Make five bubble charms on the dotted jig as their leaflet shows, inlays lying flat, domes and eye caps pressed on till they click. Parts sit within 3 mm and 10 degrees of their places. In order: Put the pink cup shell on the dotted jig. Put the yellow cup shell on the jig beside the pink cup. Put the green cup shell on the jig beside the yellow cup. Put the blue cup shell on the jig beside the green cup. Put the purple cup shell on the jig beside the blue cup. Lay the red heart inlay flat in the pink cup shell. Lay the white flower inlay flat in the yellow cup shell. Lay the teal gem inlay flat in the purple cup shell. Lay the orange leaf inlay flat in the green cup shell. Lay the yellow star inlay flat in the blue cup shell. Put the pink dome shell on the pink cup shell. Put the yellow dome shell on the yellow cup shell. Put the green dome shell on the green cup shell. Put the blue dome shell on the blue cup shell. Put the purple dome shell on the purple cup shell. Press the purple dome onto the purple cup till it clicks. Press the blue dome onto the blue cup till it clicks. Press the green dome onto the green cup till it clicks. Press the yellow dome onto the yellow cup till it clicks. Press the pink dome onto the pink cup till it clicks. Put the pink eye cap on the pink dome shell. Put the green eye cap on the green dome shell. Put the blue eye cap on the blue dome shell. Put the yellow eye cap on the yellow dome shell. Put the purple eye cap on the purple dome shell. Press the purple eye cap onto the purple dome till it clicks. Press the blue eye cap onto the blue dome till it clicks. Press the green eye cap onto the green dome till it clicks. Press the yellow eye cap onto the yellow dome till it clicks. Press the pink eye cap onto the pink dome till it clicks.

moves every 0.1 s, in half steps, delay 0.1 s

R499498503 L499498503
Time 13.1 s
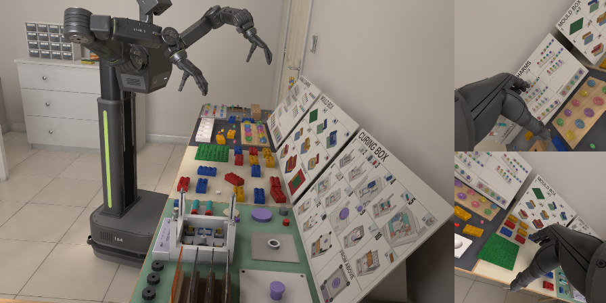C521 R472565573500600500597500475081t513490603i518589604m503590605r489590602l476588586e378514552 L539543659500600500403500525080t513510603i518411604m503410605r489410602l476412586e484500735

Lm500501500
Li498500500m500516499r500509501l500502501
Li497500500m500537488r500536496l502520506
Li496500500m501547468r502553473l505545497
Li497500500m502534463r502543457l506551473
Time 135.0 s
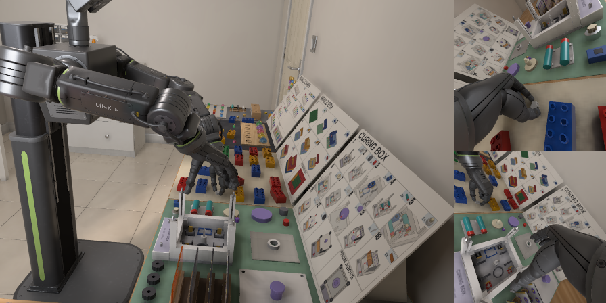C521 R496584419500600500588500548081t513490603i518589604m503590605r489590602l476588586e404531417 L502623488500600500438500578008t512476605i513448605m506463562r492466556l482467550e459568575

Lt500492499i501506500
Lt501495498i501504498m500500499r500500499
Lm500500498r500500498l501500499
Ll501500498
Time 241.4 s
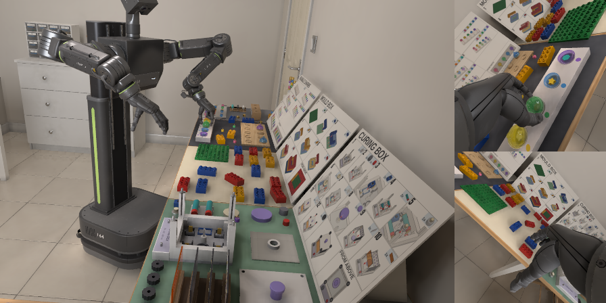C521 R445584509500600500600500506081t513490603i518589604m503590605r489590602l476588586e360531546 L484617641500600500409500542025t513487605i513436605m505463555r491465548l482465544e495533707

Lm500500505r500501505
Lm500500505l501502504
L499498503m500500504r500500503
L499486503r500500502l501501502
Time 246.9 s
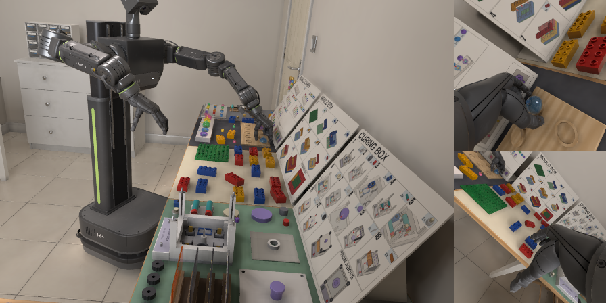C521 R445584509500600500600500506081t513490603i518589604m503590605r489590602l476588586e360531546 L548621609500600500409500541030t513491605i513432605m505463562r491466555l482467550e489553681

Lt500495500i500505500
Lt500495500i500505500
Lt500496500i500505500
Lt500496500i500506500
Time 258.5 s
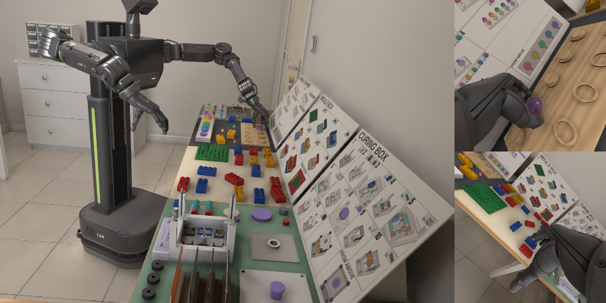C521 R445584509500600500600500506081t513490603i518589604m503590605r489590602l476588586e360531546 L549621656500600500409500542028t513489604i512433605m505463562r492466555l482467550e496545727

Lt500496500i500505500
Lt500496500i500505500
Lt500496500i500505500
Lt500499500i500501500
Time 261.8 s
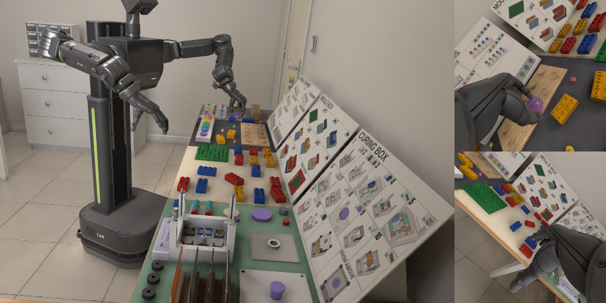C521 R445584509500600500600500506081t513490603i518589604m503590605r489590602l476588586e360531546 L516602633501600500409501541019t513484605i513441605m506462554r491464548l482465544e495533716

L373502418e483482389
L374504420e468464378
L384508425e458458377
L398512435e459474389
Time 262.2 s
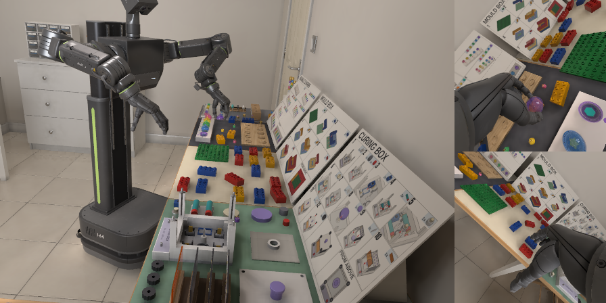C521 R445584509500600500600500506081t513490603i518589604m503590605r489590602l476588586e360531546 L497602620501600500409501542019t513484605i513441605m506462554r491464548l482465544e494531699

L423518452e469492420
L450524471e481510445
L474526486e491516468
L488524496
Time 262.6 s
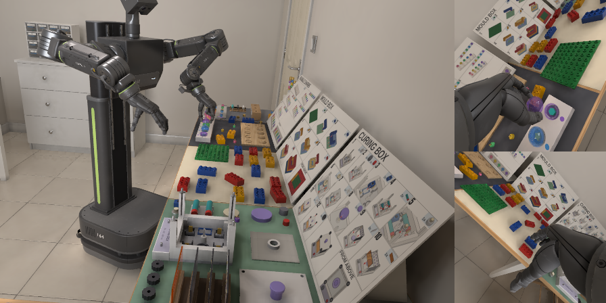C521 R444584508500600500600500506081t513490603i518589604m503590605r489590602l476588586e360531546 L484605611501600500409501542019t513484605i513441605m506462554r491464548l482465544e488527685

L496516501
L498508501
hold
hold
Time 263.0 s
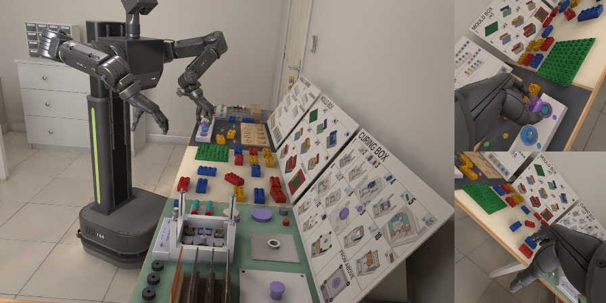C521 R445584509500600500600500506081t513490603i518589604m503590605r489590602l476588586e360531546 L483608610501600500409501542019t513484605i513441605m506462554r491464548l482465544e488529683

hold
Lt501491498i500506499
hold
hold
hold
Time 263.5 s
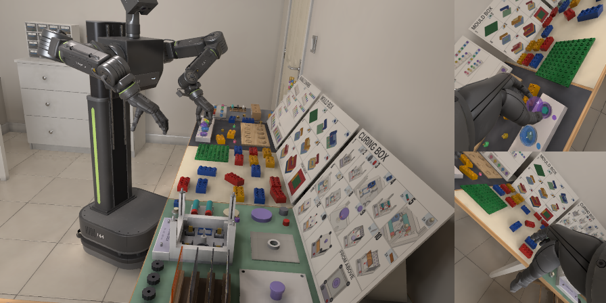C521 R445584509500600500600500506081t513490603i518589604m503590605r489590602l476588586e360531546 L483608610500600500409501542019t513483604i512440605m506462554r491464548l482465544e488529683

L499510503
L499520503
L499532503
L499534503
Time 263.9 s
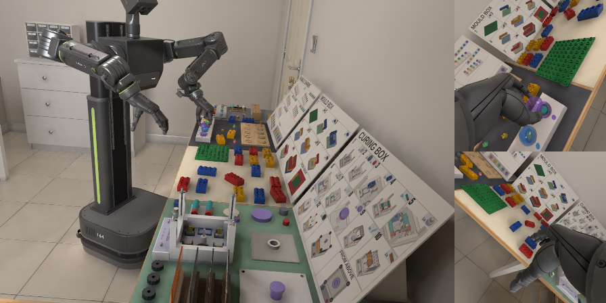C521 R444584509500600500600500506081t513490603i518589604m503590605r489590602l476588586e360531546 L483609610500600500409500542019t513483604i512440605m506462554r491464548l482465544e488530683

L499532503
L499526503i501508499
L499520503498500501500
L499514503
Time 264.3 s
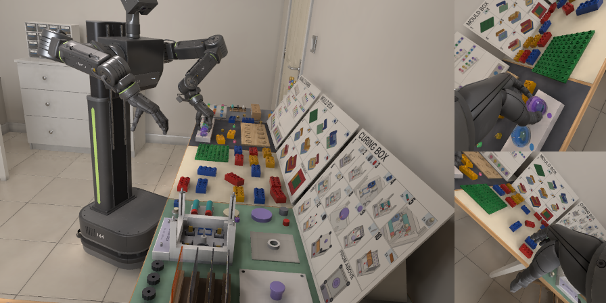C521 R445584509500600500600500506081t513490603i518589604m503590605r489590602l476588586e360531546 L483615610500600500409500542019t513483604i512440605m506462554r491464548l482465544e488534682

hold
hold
hold
hold
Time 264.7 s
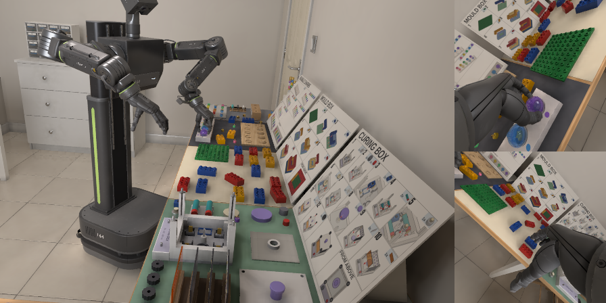C521 R445584509500600500600500506081t513490603i518589604m503590605r489590602l476588586e360531546 L483616610500600499409500542019t513483604i512440606m506462554r491464548l482465544e489535682

Lt500495499i501506499
Lt500498500i500502500
Lt500501500i500499500
Lt500501500i500499500
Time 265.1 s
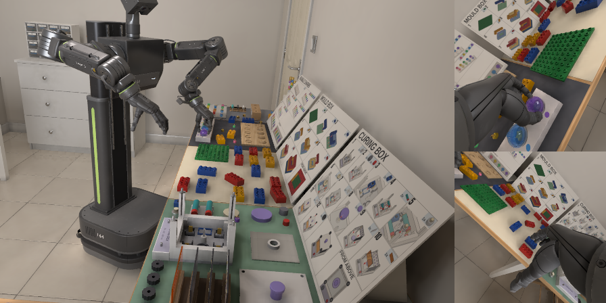C521 R445584509500600500600500506081t513490603i518589604m503590605r489590602l476588586e360531546 L483616610500600499409500542020t513483604i512439606m506462554r491464548l482465544e489535682

Lt500502500i500498500
Lt500502500i500498500
Lt500505500i500494500m500500501r500500501l500500501
Lt500503500m500501504r500502503l501502502
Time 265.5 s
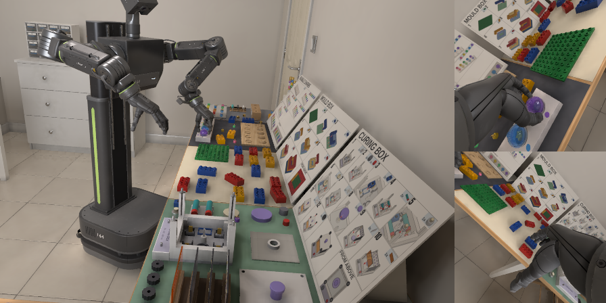C521 R445584509500600500600500506081t513490603i518589604m503590605r489590602l476588586e360531546 L483616610500600499409500542023t513485604i512437606m506462554r491464548l482465544e489535682

Li501497500m500500505l501502503
Lm500500505r500502503l500501502
L498496501m500500504r500501503l500500502
L498486501m500501503r500500502
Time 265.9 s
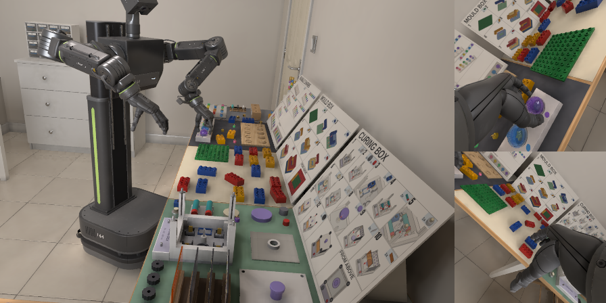C521 R445584509500600500600500506081t513490603i518589604m503590605r489590602l476588586e360531546 L483616610500600499409500542028t513488604i513433606m506463560r492467552l482467547e489535682

L499470503r500500502e496478501
L499448503l500500501
L498432504r500500502l500500501
L499426503l500500501
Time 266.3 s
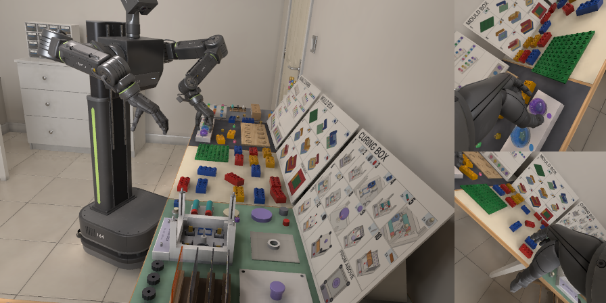C521 R445584509500600500600500506081t513490603i518589604m503590605r489590602l476588586e360531546 L483613610500600499409500542028t513488604i513433606m506464562r492467554l482467548e488533682

L499434503l500500501
L499454503r500499501l500500501
hold
Ll501500501
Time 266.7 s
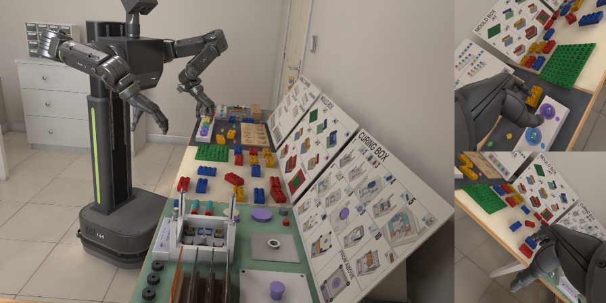C521 R445584509500600500600500506081t513490603i518589604m503590605r489590602l476588586e360531546 L483603610500600499409500542028t513488604i513433606m506464562r492466556l482467549e488526685

hold
hold
hold
Lt503498501i500497500m500500501
Lt524485499i501482498m499498515r500501503l500500501
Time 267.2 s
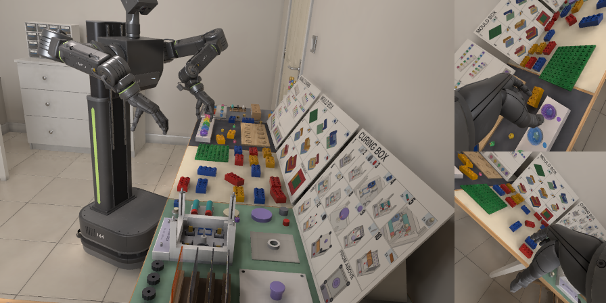C521 R445584509500600500600500506081t513490603i518589604m503590605r489590602l476588586e360531546 L483602610500600499409500542028t513488604i513433606m506464562r492466556l482467550e488526685

Lt542467488i504464490m498477538r499493529l500500512
Lt540450473i508457480m498433537r495457545l493483533
Lt516443463i508467479m499417511r494419525l485448531
Lt490453468m500432484r495426500l482433508
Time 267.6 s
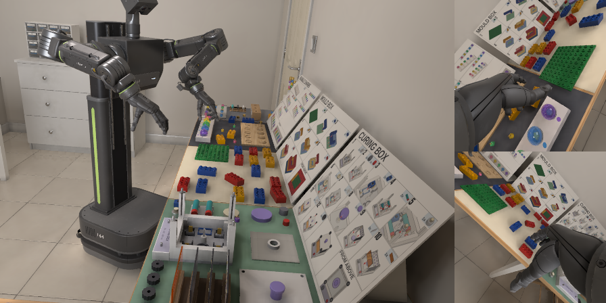C521 R445584509500600500600500506081t513490603i518589604m503590605r489590602l476588586e360531546 L483602610500600499409500542030t560449588i518392593m503421607r489444598l480460576e488526685

Lt485473481i503493493l490451491
Lt491491494i500501501m500491492l498481489
Lt498505504i495519516m500516511r501505503l501498498
Lt496518511i491546525m500557517r502536513l502514508
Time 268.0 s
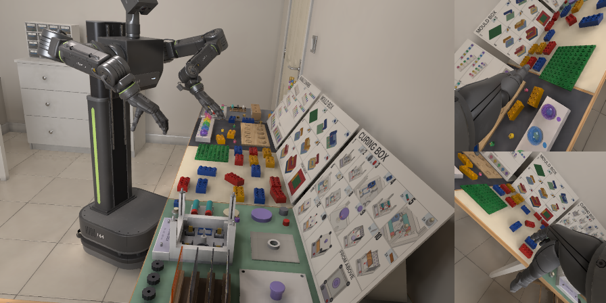C521 R445584509500600500600500506081t513490603i518589604m503590605r489590602l476588586e360531546 L483602610500600499409500542023t549413562i522382584m503373588r485385588l466402576e488526685

Lt488529511i494568518m501583490r505571497l509549507
Lt477536503i498559506m502566465r505569466l514562482
Lt477532496i501534498m501532460r503542459l511546466
Ll508517471
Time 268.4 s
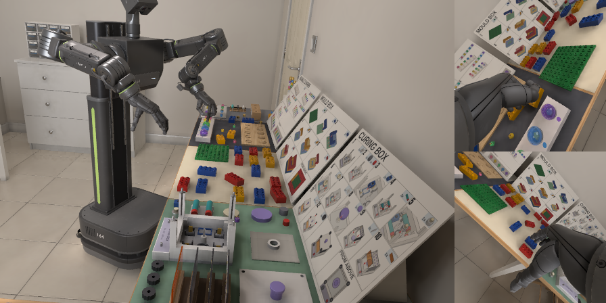C521 R445584509500600500600500506081t513490603i518589604m503590605r489590602l476588586e360531546 L483602610500600499409500542000t532446573i514452607m504460576r491462575l476462573e488526685

Lt490511498i500502499m500502493l503502489
Lt496503497i500503499r500500495l501500495
L499498503500506500500t498501499
L499500503500516500500t499501499i500501500r500499497
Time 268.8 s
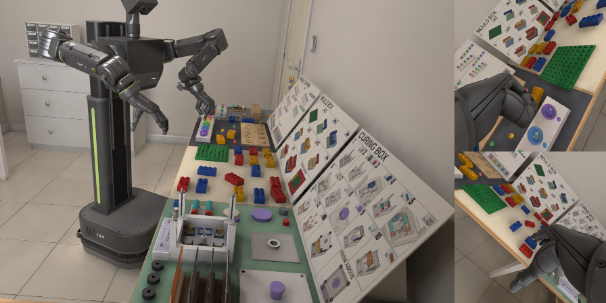C521 R445584509500600500600500506081t513490603i518589604m503590605r489590602l476588586e360531546 L483602610500600499409500542000t519462569i514459605m505463563r491467558l481468552e488526685

L499500503500530500500t499501499e505498516
L499502503500540500500
L499500503500546500500t499500499
L499500503500550500500
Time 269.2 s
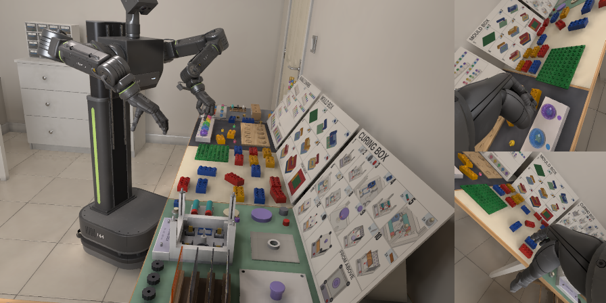C521 R445584509500600500600500506081t513490603i518589604m503590605r489590602l476588586e360531546 L483602610500600500416500555000t518463568i514460605m505463563r491466556l482468550e489526687

L499500503499552498500
L499502503499552498500e510498534
L499502503499552498500
L499502503500550500500
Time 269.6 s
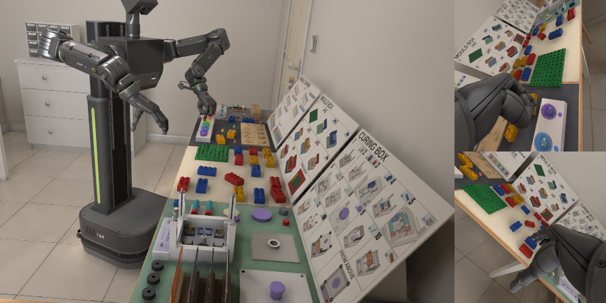C521 R445584509500600500600500506081t513490603i518589604m503590605r489590602l476588586e360531546 L483603610500600500434500575000t518463568i514460605m505463563r491466556l482468550e491526693

L498500501498552501500
L499500503498550501500
L499502503498552501500
L498502504500552500500e500492512
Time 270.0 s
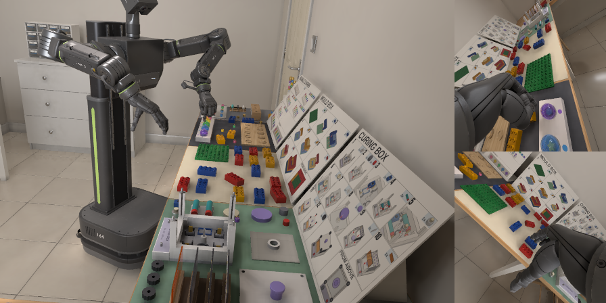C521 R445584509500600500600500506081t513490603i518589604m503590605r489590602l476588586e360531546 L483603610500600500456500590000t518463568i514460605m505463563r491466556l482468550e492526697

L498502504500552500500
L499502503500550500500
L499500503498550501500
L499500503498550501500
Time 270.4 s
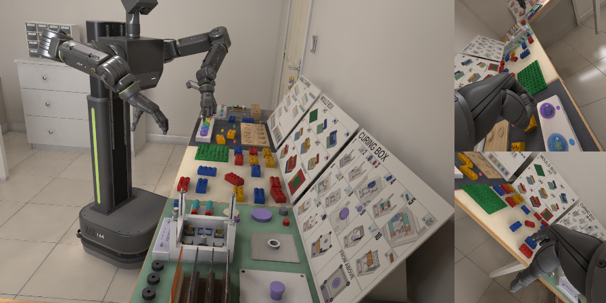C521 R444584509500600500600500506081t513490603i518589604m503590605r489590602l476588586e360531546 L483604611500600500482500598000t518463568i514460605m505463563r491466556l482468550e492525699

L500500500497550499500
L500502500499550498500
L500502500499548498500e516550513
L499500503500542500500
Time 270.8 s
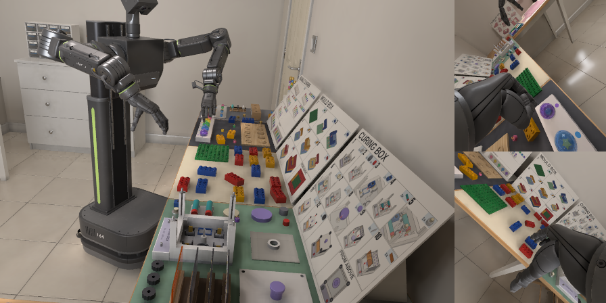C521 R445584509500600500600500506081t513490603i518589604m503590605r489590602l476588586e360531546 L483604610500600500508500600000t518463568i514460605m505463563r491466556l482468550e492526700

L498500504498530501500
L498498504498518501500
hold
hold
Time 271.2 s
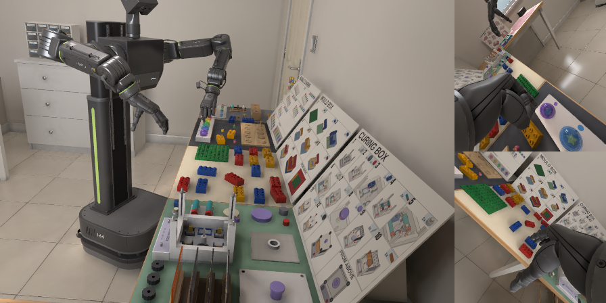C521 R445584509500600500600500506081t513490603i518589604m503590605r489590602l476588586e360531546 L483604610500600500523500597000t518463568i514460605m505463563r491466556l482468550e494533702

hold
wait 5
L499508503
L501516502501502497500
L502524503
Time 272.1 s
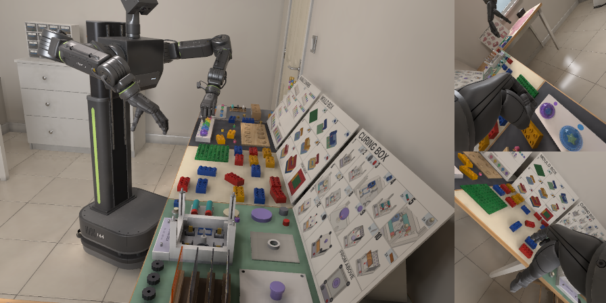C521 R445584509500600500600500506081t513490603i518589604m503590605r489590602l476588586e360531546 L483604610500600500524501597000t518463568i514460605m505463563r491466556l482468550e495533702

L502526503
L501524504
L499520503
L499518503
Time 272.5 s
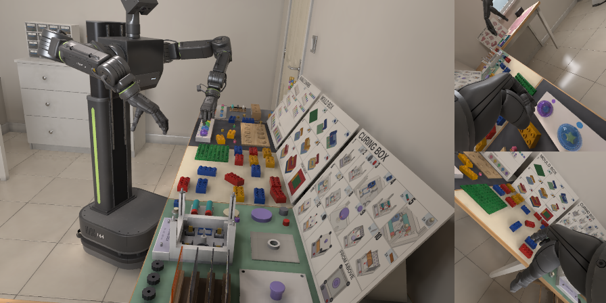C521 R445584509500600500600500506081t513490603i518589604m503590605r489590602l476588586e360531546 L483608611501600500525500597000t518463568i514460605m505463563r491466556l482468550e495535701

L499516503
L499514503
L499514503
L499516503
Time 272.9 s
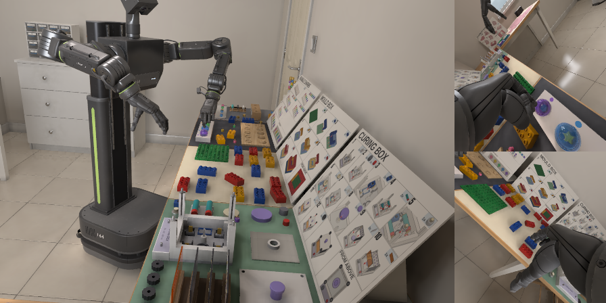C521 R444584509500600500600500506081t513490603i518589604m503590605r489590602l476588586e360531546 L483610610501600500525500597000t518463568i515461604m505463563r491466556l482468550e495537701

L499518503
Li499497501
L499514506
L499492506i499495502e499492498
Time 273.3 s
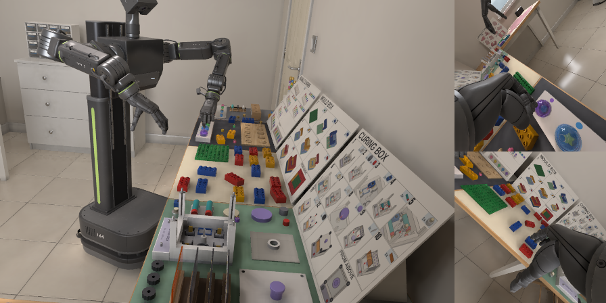C521 R444584509500600500600500506081t513490603i518589604m503590605r489590602l476588586e360531546 L483611610501600499525501597000t518463568i515463604m505463563r491466556l482468550e495538700

L499472510i499494502e498480504
L500456522e499472520
L500450536i500498500e500468536
L498460559i500501500
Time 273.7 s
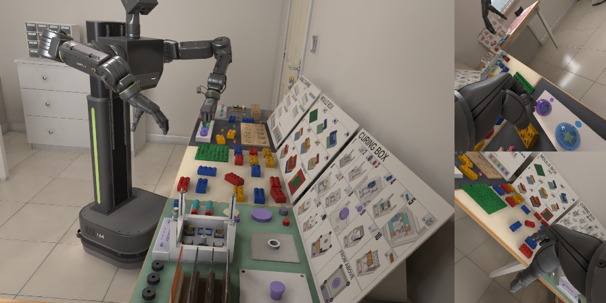C521 R445585509500600500600500506081t513490603i518589604m503590605r489590602l476588586e360531546 L483609611501600500525500597000t518463568i514458605m505463563r491466556l482468550e495535702

L499476575i500502499
L500490574
L500496562
L501500545
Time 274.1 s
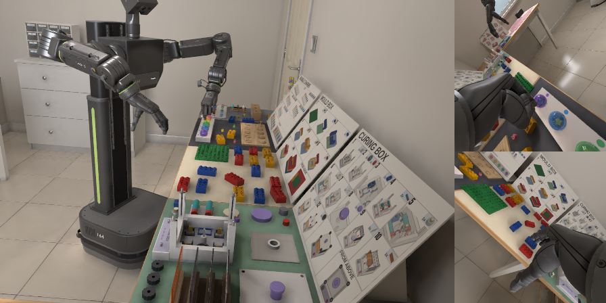C521 R444584509500600500600500506081t513490603i518589604m503590605r489590602l476588586e360531546 L483604620501600499525500597000t518463568i515460604m505463563r491466556l482468550e495531711

L500502529
L499502517
hold
hold
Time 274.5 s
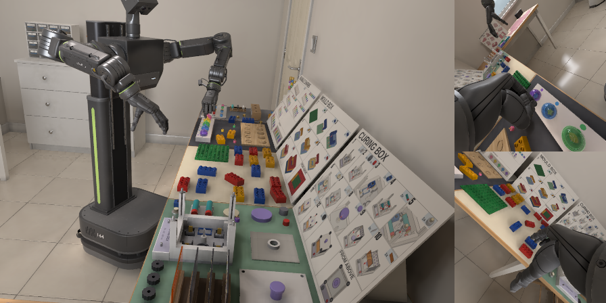C521 R444584509500600500600500506081t513490603i518589604m503590605r489590602l476588586e360531546 L484604626501600500525500597000t518463568i515460604m505463563r491466556l482468550e495531716

hold
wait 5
L498508504
L498518504498500501500
L498526504
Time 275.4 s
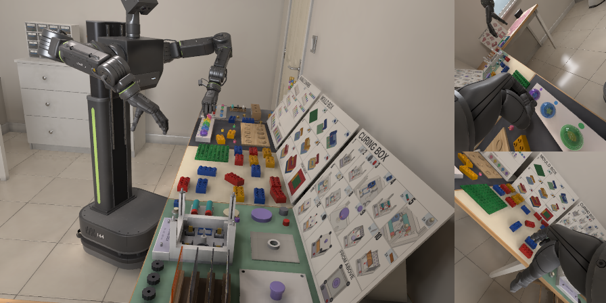C521 R445584509500600500600500506081t513490603i518589604m503590605r489590602l476588586e360531546 L484604626501600500525500597000t518463568i515460604m505463563r491466556l482468550e495532717

L498528504e502512489
L499526503
L498522501500500500500
L498518501
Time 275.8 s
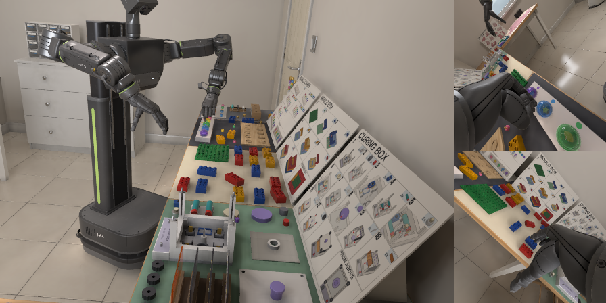C521 R445584509500600500600500506081t513490603i518589604m503590605r489590602l476588586e360531546 L483608626500600499525500597000t518463568i515460604m505463563r491466556l482468550e496533716

L498516501
L499514503
L499516503i499497501
L501518504
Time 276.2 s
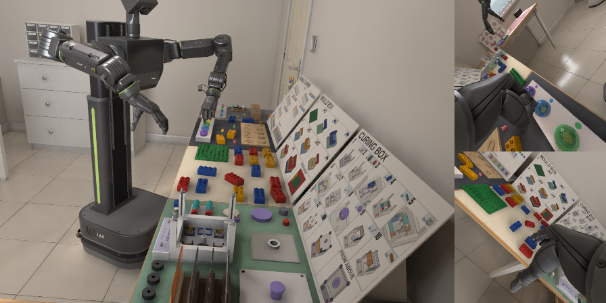C521 R444584509500600500600500506081t513490603i518589604m503590605r489590602l476588586e360531546 L483611626500600499525501597000t518463568i515461604m505463563r491466556l482468550e496534715

L501520504
Li499496502
L501514504
L500494507i499496502
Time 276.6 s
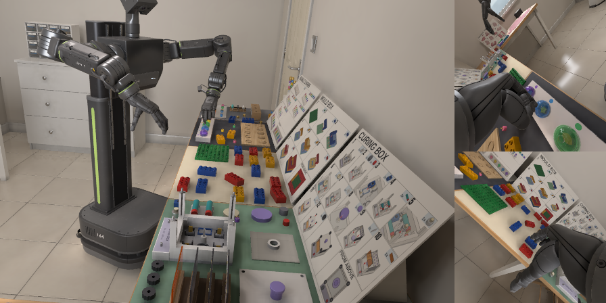C521 R444584509500600500600500506081t513490603i518589604m503590605r489590602l476588586e360531546 L483611626500600499525501597000t518463568i515463603m505463563r491466556l482468550e496535715

L501474509
L501458521
L498450534
L498460559i500499500e491480563
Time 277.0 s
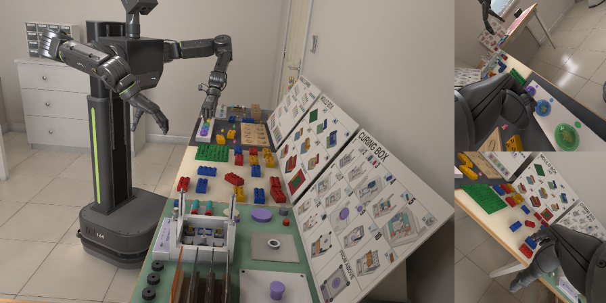C521 R445585509500600500600500506081t513490603i518589604m503590605r489590602l476588586e360531546 L484609626500600500525500597000t518463568i514460605m505463563r491466556l482468550e496534716

L499476575i500499500e489488574
L500490574i500499500e489498571
L501498564e490502561
L499500546i500499501
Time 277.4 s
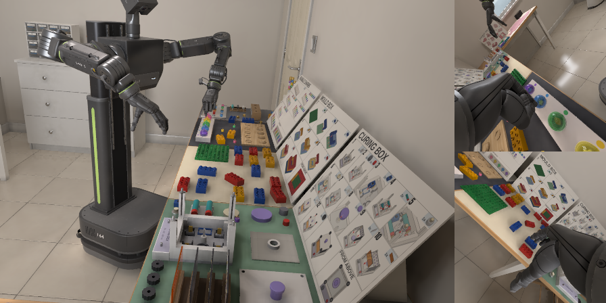C521 R444584509500600500600500506081t513490603i518589604m503590605r489590602l476588586e360531546 L483604636500600499525501597000t518463568i515461604m505463563r491466556l482468550e494531727

L498502530
hold
L498502508
hold
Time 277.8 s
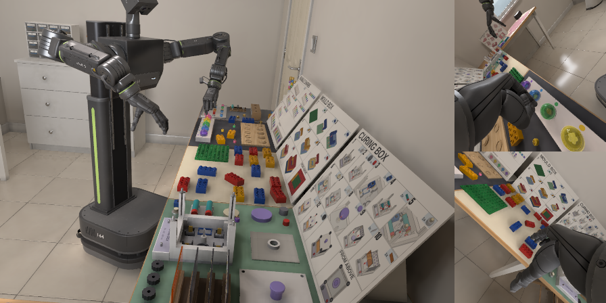C521 R444584509500600500600500506081t513490603i518589604m503590605r489590602l476588586e360531546 L484604641500600499525501597000t518463568i515460604m505463563r491466556l482468550e493532732

hold
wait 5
L499508503
L501516504
L501524504
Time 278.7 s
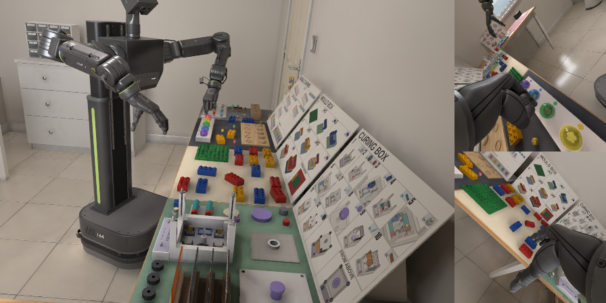C521 R444584509500600500600500506081t513490603i518589604m503590605r489590602l476588586e360531546 L484605641500600500525500597000t518463568i515460604m505463563r491466556l482468550e493532732

L502528503
L501526502
L498522501
L498518501
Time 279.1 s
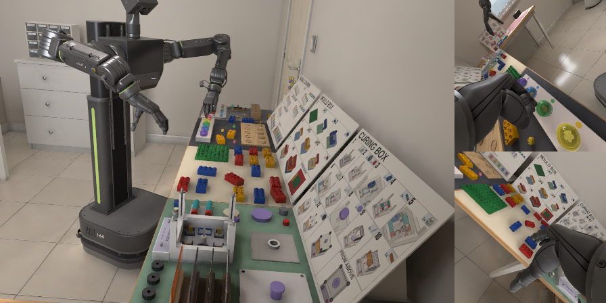C521 R445584509500600500600500506081t513490603i518589604m503590605r489590602l476588586e360531546 L484609642500600500525500597000t518463568i515460604m505463563r491466556l482468550e494534732

L499516503
L499514503
L498516504
L501518504i499498501
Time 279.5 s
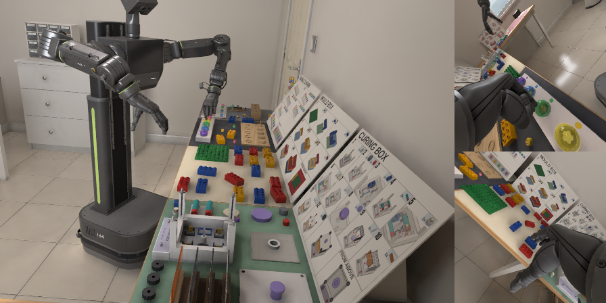C521 R444584509500600500600500506081t513490603i518589604m503590605r489590602l476588586e360531546 L484611641500600499525501597000t518463568i515462604m505463563r491466556l482468550e494535731

L501520504
hold
L502514506i499495502
L502494506
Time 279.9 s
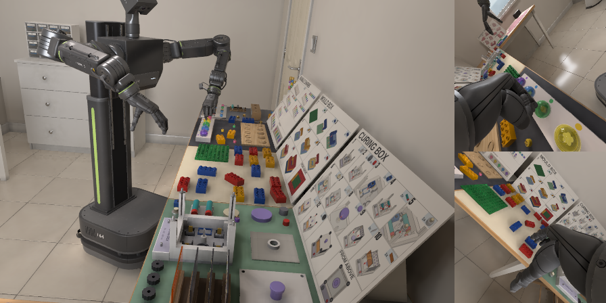C521 R444584509500600500600500506081t513490603i518589604m503590605r489590602l476588586e360531546 L483611641500600499525501597000t518463568i515464603m505463563r491466556l482468550e494536730

L501474509i499494502e495482510
L501458521i499494502
L500450536i499496501
L498460559i500499500
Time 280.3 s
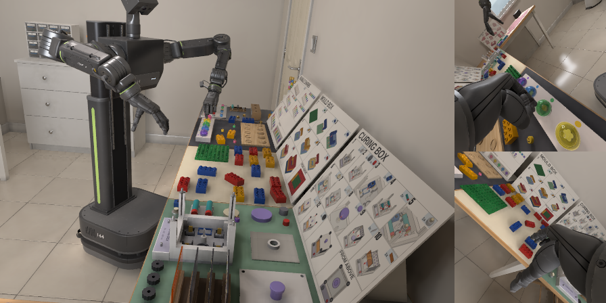C521 R445585509500600500600500506081t513490603i518589604m503590605r489590602l476588586e360531546 L484608643500600500525500597000t518463568i514459605m505463563r491466556l482468550e494534732

L497476576i500501500
L499490575i500499500
L501498564i500499500
L501502545
